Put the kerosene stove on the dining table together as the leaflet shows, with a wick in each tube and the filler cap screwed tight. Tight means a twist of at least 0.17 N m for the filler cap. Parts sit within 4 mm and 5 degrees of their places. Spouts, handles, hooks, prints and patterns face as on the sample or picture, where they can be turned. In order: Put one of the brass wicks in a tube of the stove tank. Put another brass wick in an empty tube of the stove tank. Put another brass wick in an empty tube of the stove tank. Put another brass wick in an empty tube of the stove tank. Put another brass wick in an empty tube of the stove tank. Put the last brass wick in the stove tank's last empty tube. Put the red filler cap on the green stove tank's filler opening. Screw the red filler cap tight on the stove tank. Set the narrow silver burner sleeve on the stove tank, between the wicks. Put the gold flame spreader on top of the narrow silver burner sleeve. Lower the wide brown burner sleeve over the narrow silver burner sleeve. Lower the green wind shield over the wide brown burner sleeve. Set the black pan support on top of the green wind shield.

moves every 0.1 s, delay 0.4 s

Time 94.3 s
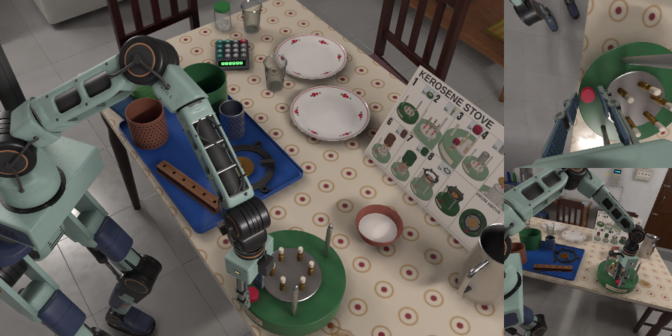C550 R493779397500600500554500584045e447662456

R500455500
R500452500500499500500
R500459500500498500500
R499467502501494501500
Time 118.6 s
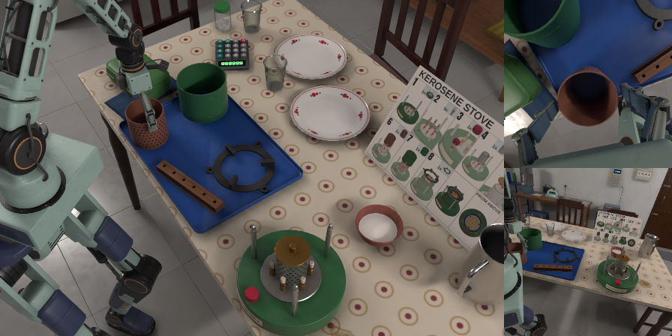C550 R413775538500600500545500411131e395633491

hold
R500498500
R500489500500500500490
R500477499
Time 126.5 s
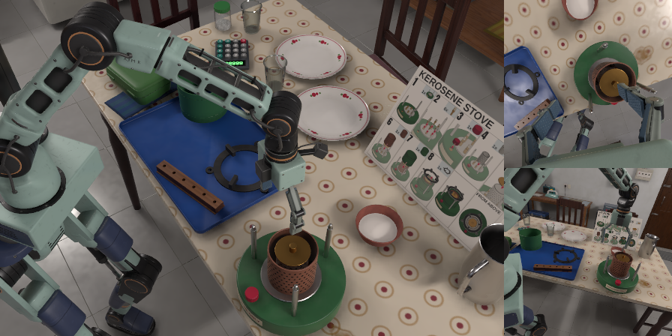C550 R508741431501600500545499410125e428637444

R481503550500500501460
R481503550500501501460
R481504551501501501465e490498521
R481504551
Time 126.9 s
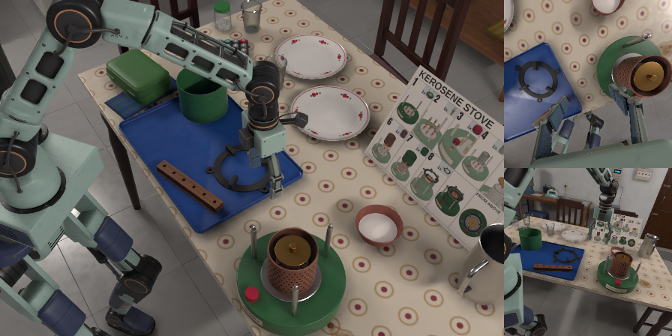C550 R500741453501600500544500410086e421632452

R481504551
R482504549
R481505550
R480506551
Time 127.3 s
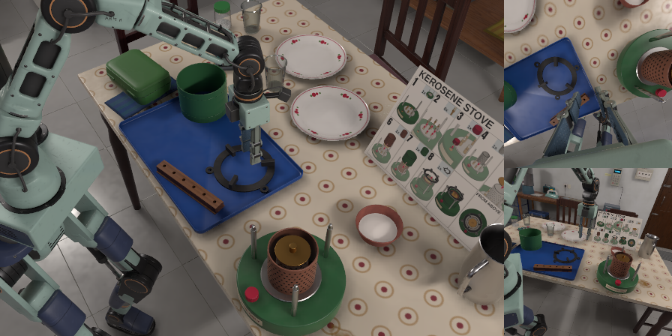C550 R492743475500600500543500410028e416630460

R481506550
R482507550500501500500
R481507550
R480508551
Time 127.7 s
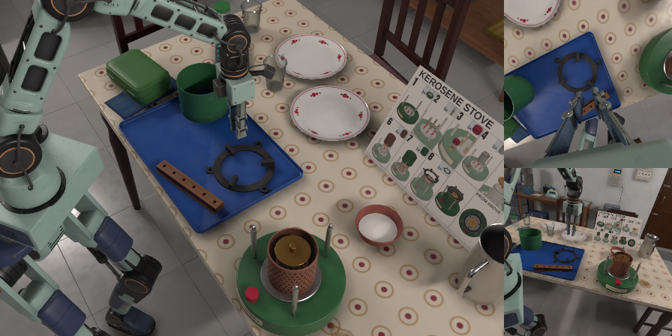C550 R483745496500600500543500410022e413630469

R481509549
R482511550501500500500
R482512550
R481514549501501500500
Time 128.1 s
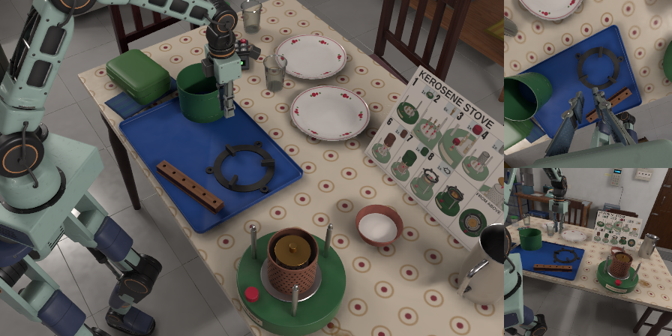C550 R474748521500600499542499409022e410634480

R483517544
R486520536
R492520521
R497516508
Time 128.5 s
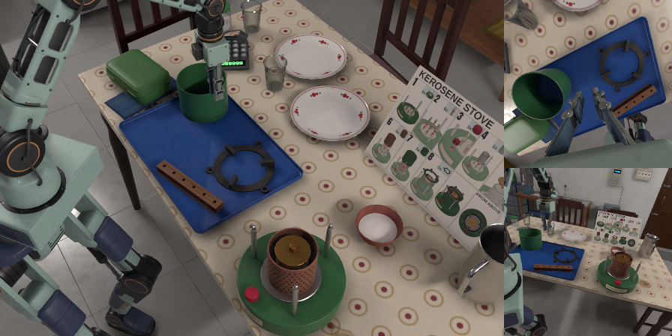C550 R466752540500600499542500409022e410639488

R500509502
hold
hold
hold
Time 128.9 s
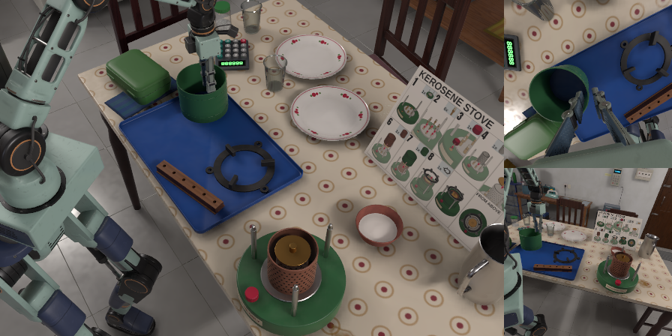C550 R460760555500600499541499409022e410646498

R500507498
R500514498
R500515498e500506506
R500511499
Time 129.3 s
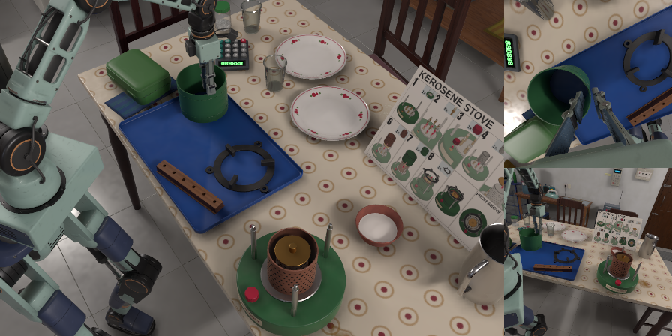C550 R460762555500600500541500409022e410647499

R500506500
R501503500
hold
hold
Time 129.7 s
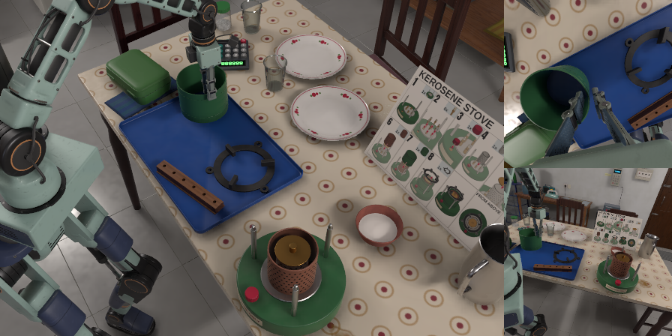C550 R460768554500600500541500409022e411649500

R500500500500501500478
hold
R500500500500500500500
hold
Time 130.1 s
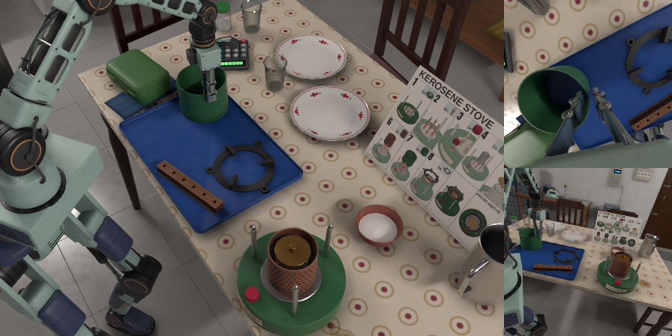C550 R460769554500600500541500409022e411650500

hold
hold
R500498500
R500489500
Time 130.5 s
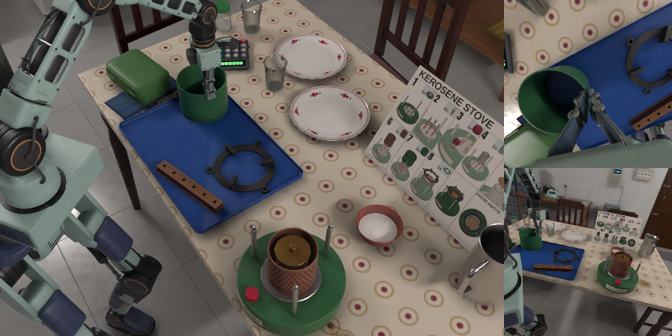C550 R460769554500600500540500409003e411650501

R500479500500500500500
R500475500501503500500
R500476496501507500500
R503478486501512500500
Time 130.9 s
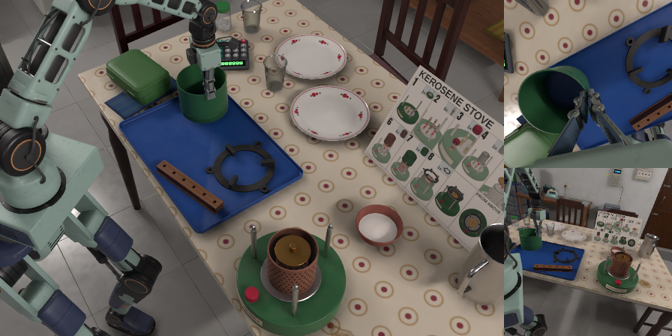C550 R460768554500600499540499409003e411649500

R506476475501516501500
R510474464501517501500
R511474457501516501500
R511476453501514500500
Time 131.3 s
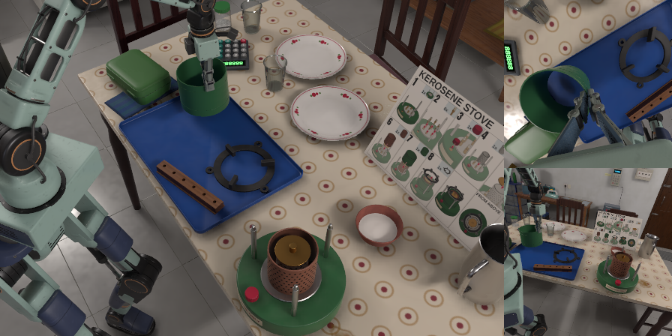C550 R461758552501600499531499405003e408644497

R512478451500513500500
R512479451500512500500
R513480451500511501500
R512480451500511501500
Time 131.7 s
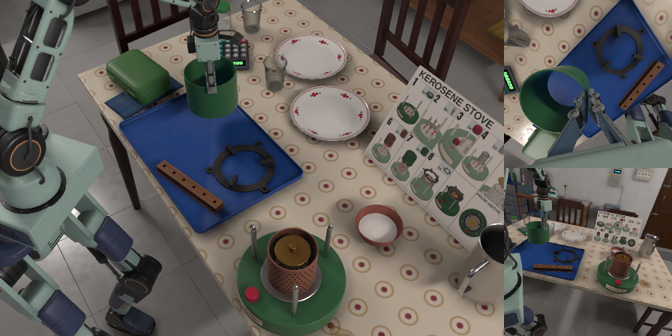C550 R465748537500600500510500400003e406637489

R512481450500511500500
R512482450500510499500
R512483450501509500500
R513483449501510500500
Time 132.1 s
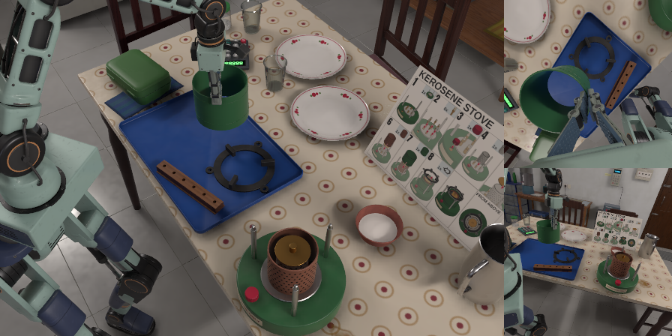C550 R471739513499600500490500401003e403628476

R513482449500510500500
R512483450500510500500
R513484451500510499500
R513485449500510499500e500497489
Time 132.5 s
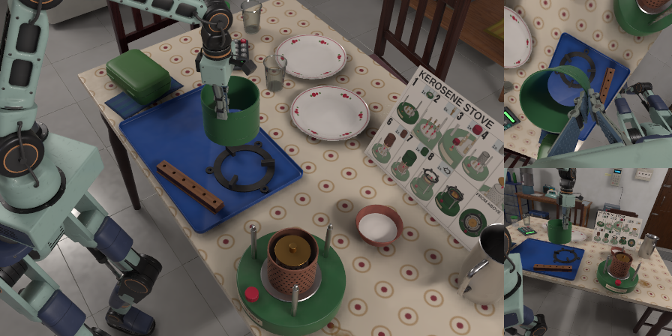C550 R477732491500600500475500403003e401624466

R513485448500510499500
R512486450501509500500
R513486449501510500500
R513486449500510499500
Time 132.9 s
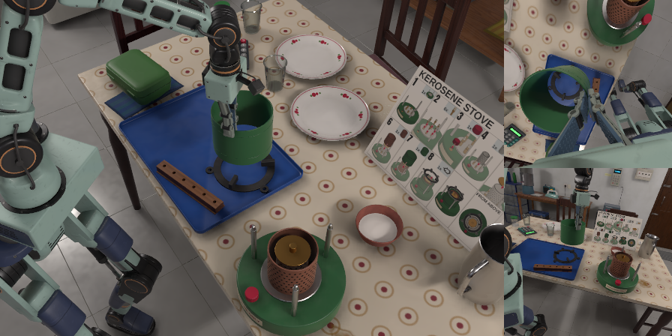C550 R482725469500600499461499408003e401622460

R513487448500511499500
R512488449500511499500
R512489449500512499500
R513489448500513499500
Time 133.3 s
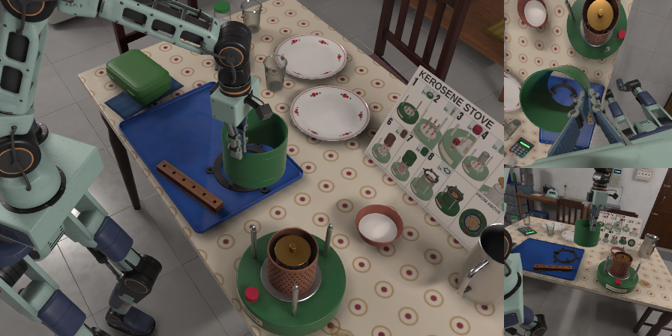C550 R488719448499600500448500415003e405622455

R513492448500514499500
R512495451500515499500
R511497454500517499500
R509501463500517499500
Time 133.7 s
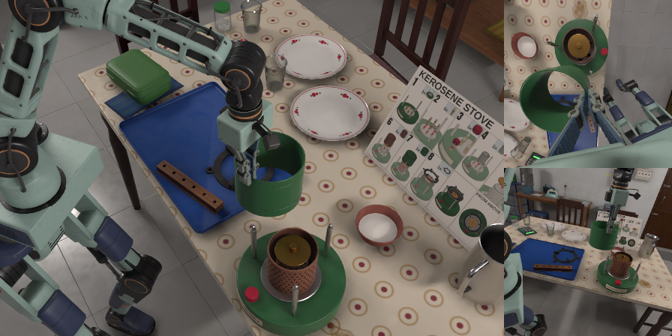C550 R493715428499600500435499424003e410624451

R507506474500516499500e514510495
R503509488500511499500
R501509497500506499500
R500505500500503499500
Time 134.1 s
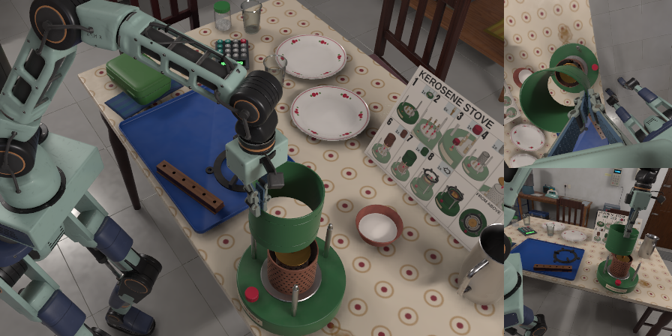C550 R498714406499600500417499444003e421631444

hold
hold
hold
R500510500501500498500
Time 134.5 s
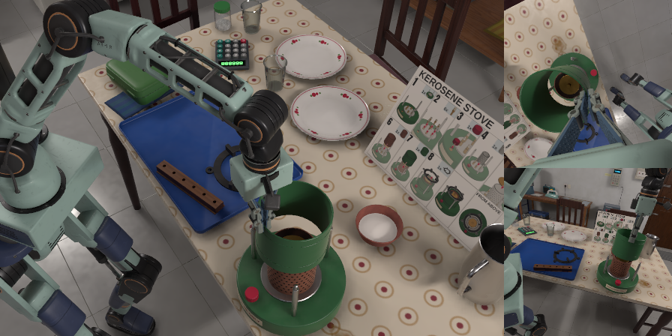C550 R499718402499600500411499454003e424633444

R500523500501500497500
R500538500502500497500
R500546500
R500552499501500498500
R500550500501500498500
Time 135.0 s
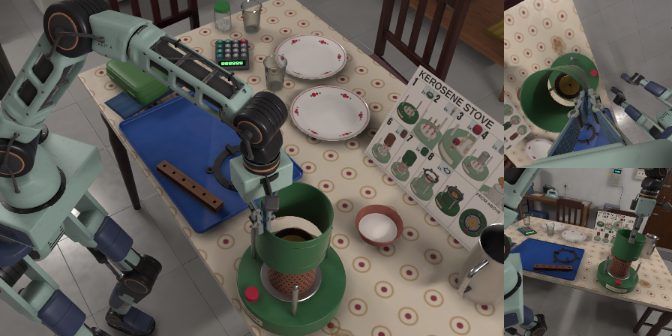C550 R499720402500600500411500455003e424633444

R500540500
R500529500
R500518500
R500511500
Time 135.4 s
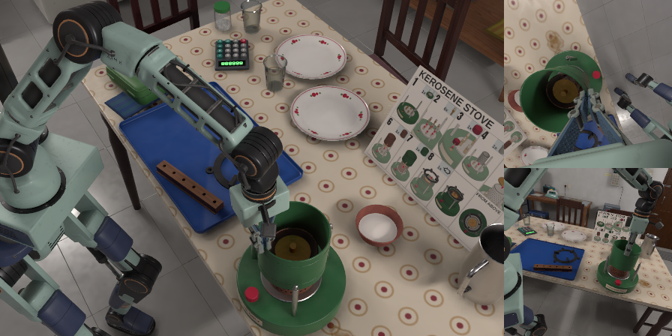C550 R499739402502600502411503455003e428636443

R500505500
hold
hold
R500499500
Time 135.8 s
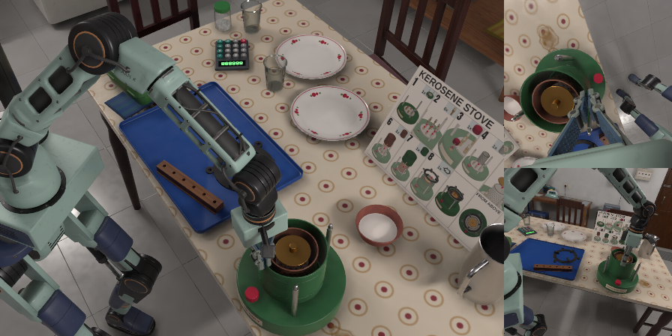C550 R499754402503600502411504455003e433641442

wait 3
R500500500500500500510
R500500500500500500503
R500496500
R500485500
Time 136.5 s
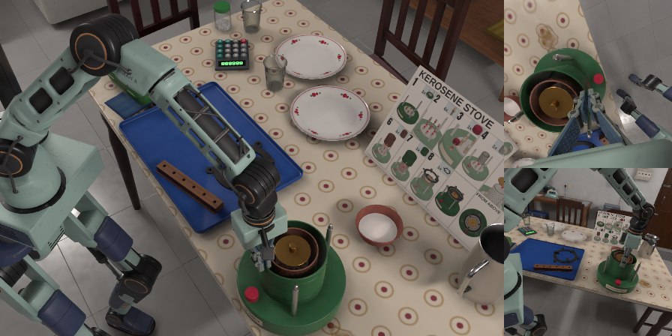C550 R499755402503600502411504455003e433641442

R500474504
R500466514500503500500
R501469527500506500500
R502481543500507501500
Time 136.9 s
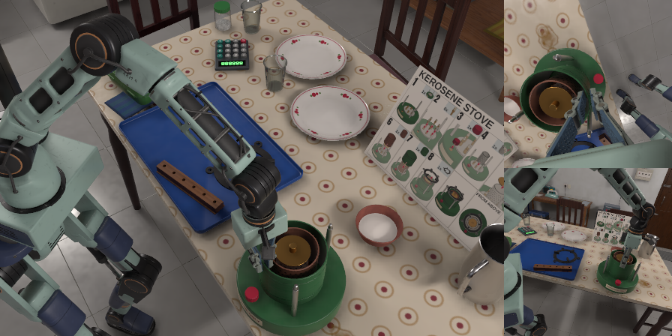C550 R500754402503600502411504455009e433641442

R502495553500506501500
R503504557500505501500
R502508556500505501540
R502512556500504501540
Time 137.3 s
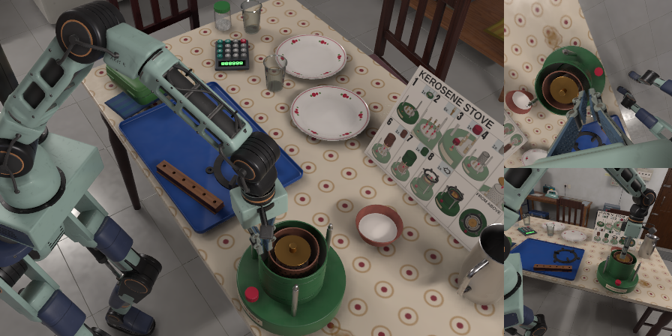C550 R500741410504600502408504460008e426635448

R502515555501504501540
R503517555501504500540e501508527
R503518554500503500500
R502519553500503500500
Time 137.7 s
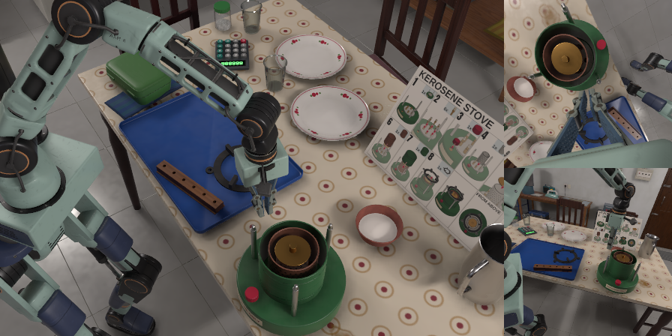C550 R500742432502600501406503467009e424634456

R502521552500504500500
R502523553501504500500
R503524552501503500500
R502525550500503500500
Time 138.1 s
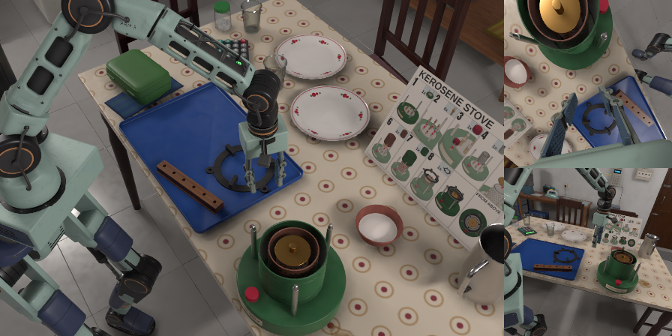C550 R501750458502600501404502473058e424638470

R502528551500504500500
R502530549500505500500
R502532544500505500500
R502537541501505500500
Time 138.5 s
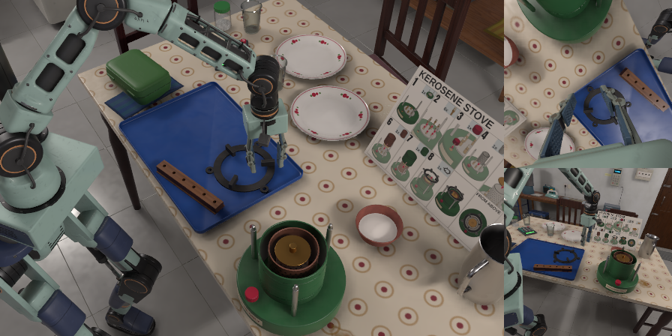C550 R502759478501600501403501478058e425644478

R501537533501505500500
R501531517500504500500
R501521506
R500510501501501500500
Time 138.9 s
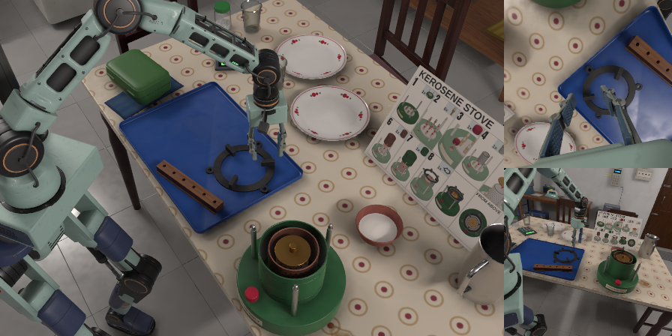C550 R503771499500600500401500484058e428655489

R500503500
hold
hold
R501509500
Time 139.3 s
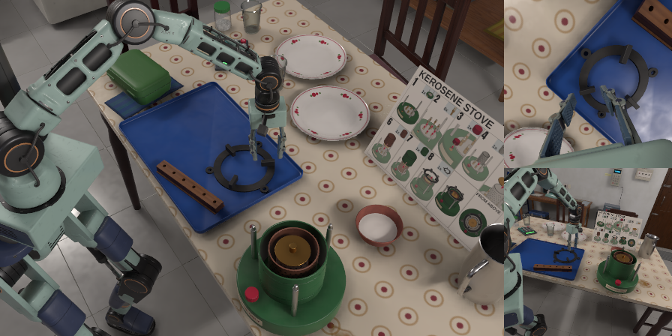C550 R503785508500600500400500490058e432666495

R501518500e503513505
R501520500e502513505
R500514500e502509503
R500507500e502504500
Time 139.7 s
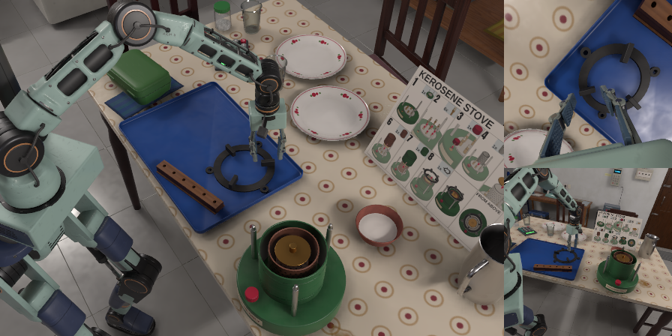C550 R503786508500600500400500491058e432666495

R500504500
hold
hold
R500500500500500500460
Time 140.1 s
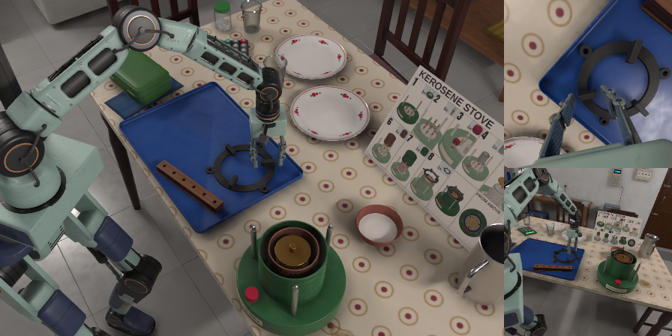C550 R503793508500600500400500490058e433671496

R500500500500500500460
R500500500500500500460
R500500500500500500460
R500500500500500500460
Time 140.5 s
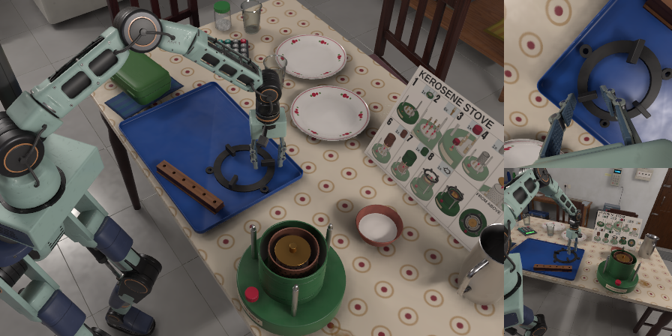C550 R503794508500600500400500490058e433672496

hold
hold
R500499500
R500497500
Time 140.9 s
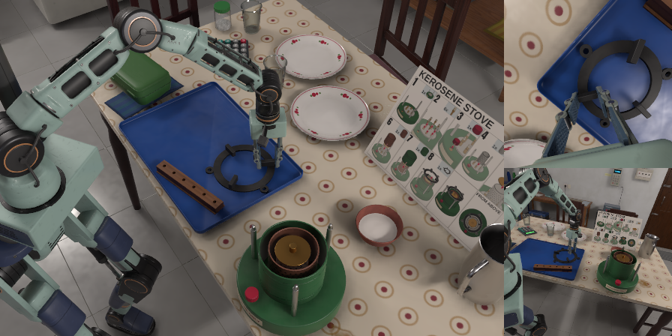C550 R503794508500600500400500490039e434672496

R500489500
R500482500
R500485500
R500493500
R499498500
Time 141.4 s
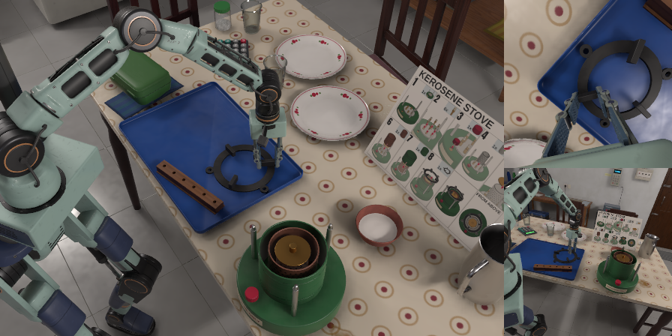C550 R503792508500600500400500490039e433670496

hold
R500497499
R500487499500497501500
R500475497500493501500
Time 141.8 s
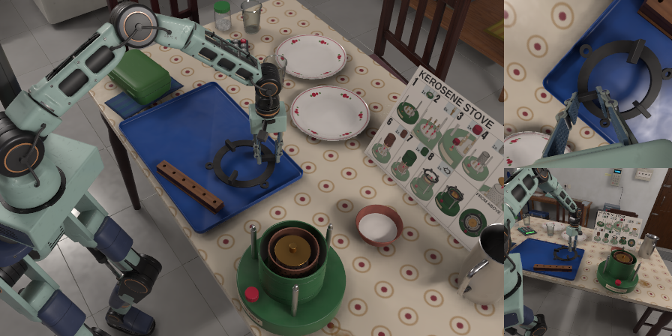C550 R503788508500600500400500490039e432668496

R500461491500488501500
R501453484499484501500
R503451475499481501500
R503454468500481501500
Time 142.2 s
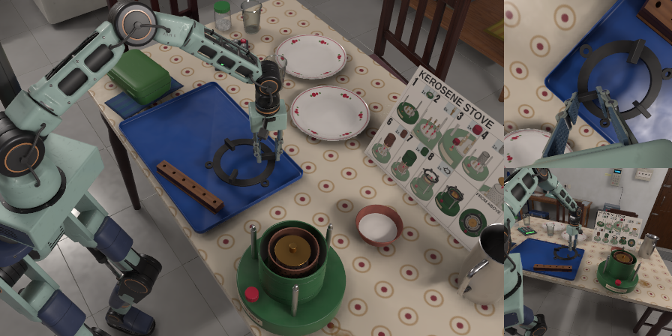C550 R503783508500600500401500485039e431665494

R504458462500482501500
R504460458500483501500
R504466456500483501500
R505468453499483501500
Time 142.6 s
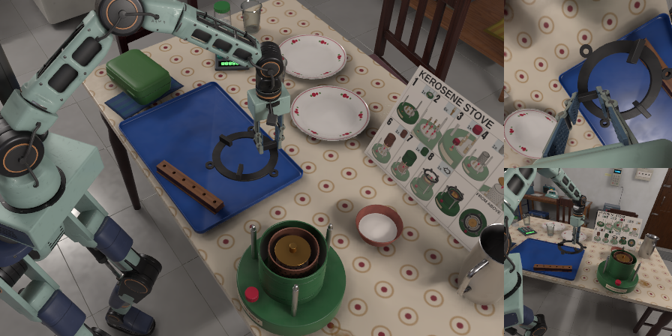C550 R504766500500600500407500463039e428655489

R504471451499484501500
R505473450499483501500
R505476449499483501500e500491477
R506478447499483500500e501493477
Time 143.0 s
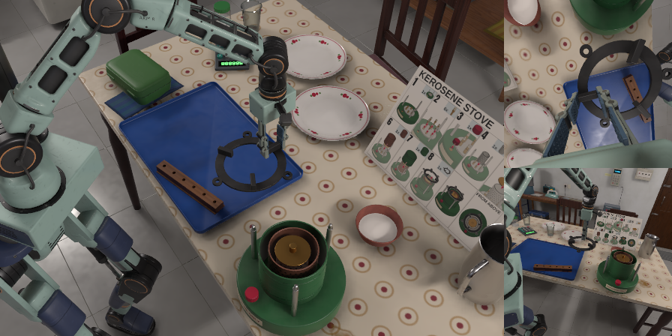C550 R506750481500600501420501439039e427644476

R505482447499482501500e503496476
R505484448499482501500e504498475
R505488451499482500500e505500476
R504492454499481500500e505502478
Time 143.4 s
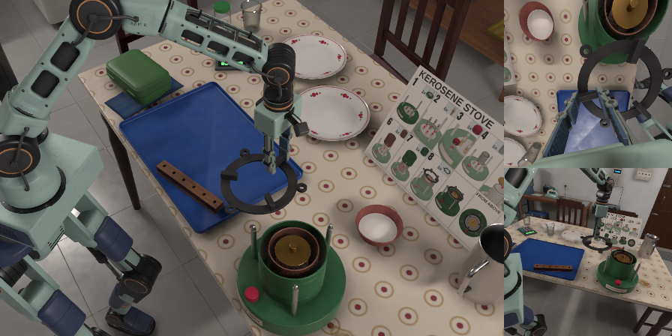C550 R509738457500600501441501419039e426638462

R504497460499481500500
R503501467499481501500
R502506476498482501500
R502509484498483500500
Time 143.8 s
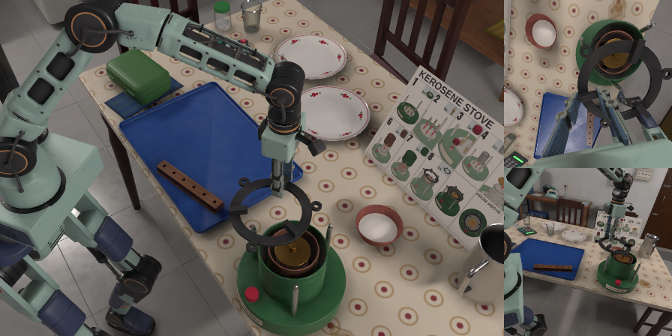C550 R511733438500600501463501407039e428637454

R501511492499488500500
R500510497499493500500
R500506499
hold
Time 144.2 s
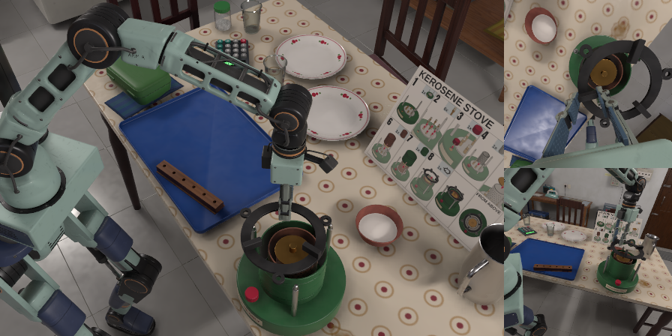C550 R513736424499600500494500400039e431640445

hold
hold
R505503509499499499500
R509507517
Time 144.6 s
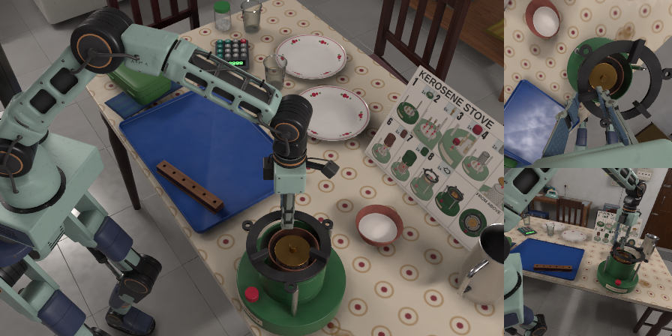C550 R513739423499600500500500400039e432640444

R508513516499499500500
R505516507
R502514501
R500512500
R500510501
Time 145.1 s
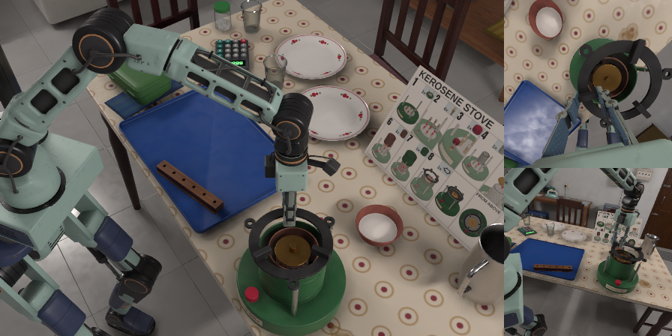C550 R515741428500600500501500400039e434643446

R499510501
R499506500
hold
hold
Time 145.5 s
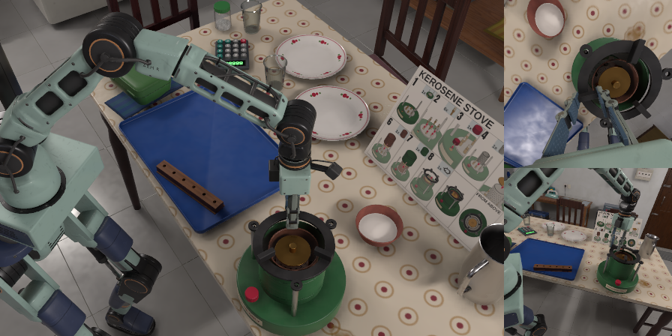C550 R516748428500600500501500400039e436645446

R500499500
hold
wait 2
R500500500500500500513
hold
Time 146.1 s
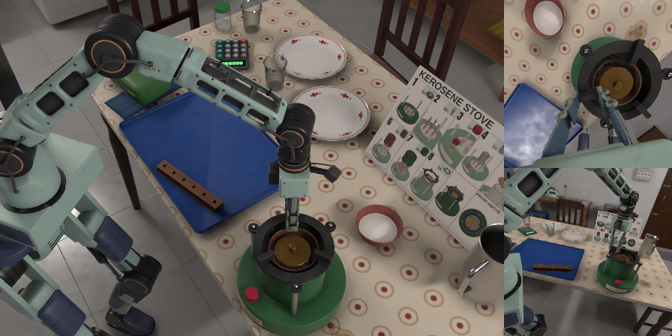C550 R516749429500600500501500400039e436645446

hold
hold
hold
hold
R500497500
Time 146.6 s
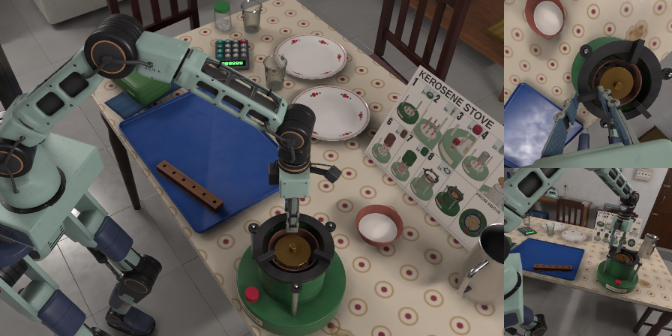C550 R516749429500600500501500400052e436645446

R500488500
R498476500
R492463501
R486456502
R477456503
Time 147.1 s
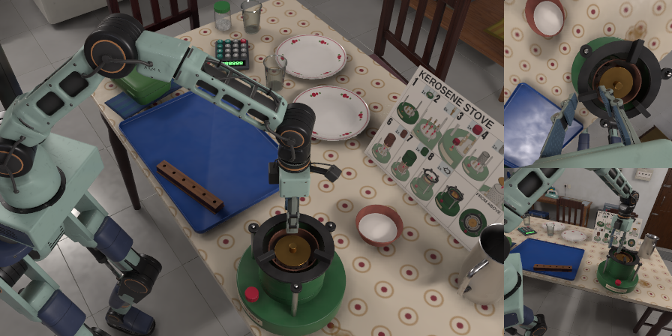C550 R516748429500600500501500400052e436645446

R474465502
R478475502
R486486502
R494494501
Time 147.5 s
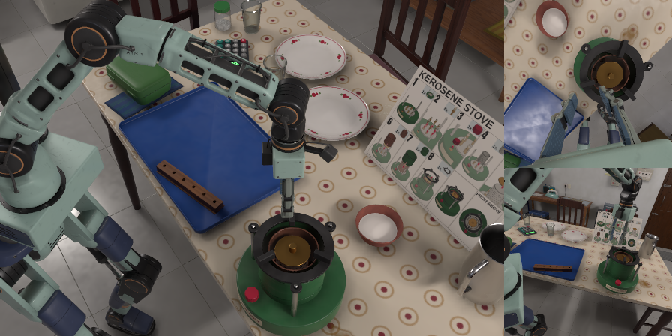C550 R511732429501600500501500400052e430638446

hold
hold
hold
hold
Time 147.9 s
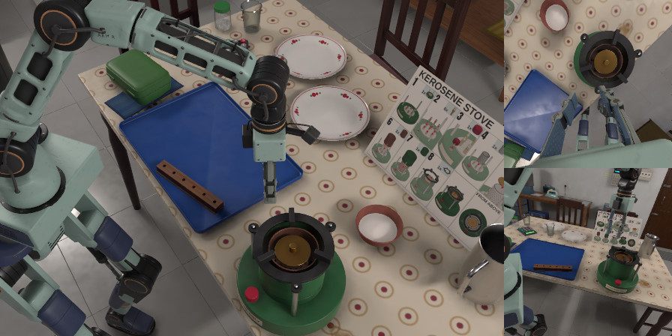C550 R503722430500600500502500400052e419630446

hold
hold
hold
hold
